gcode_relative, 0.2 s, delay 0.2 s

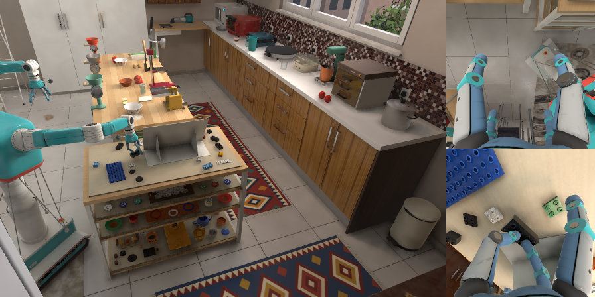R 493 -562 77, -6 -17 -98, 94 -34 1, 8, tips 0 -10 122, 86 0 115, 0 11 123, -86 0 115. L 439 122 325, 0 0 -100, 0 -100 0, 126, tips 0 73 123, 73 0 123, 0 -73 123, -73 0 123. Base. Camera -746 -1704 1202, 76 32 -56, 41 -91 4

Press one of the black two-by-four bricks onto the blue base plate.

T1 G91 G1 X-12.3 Y4.7 Z-0.2 A0.0 B0.0 C-7.8 S0.0
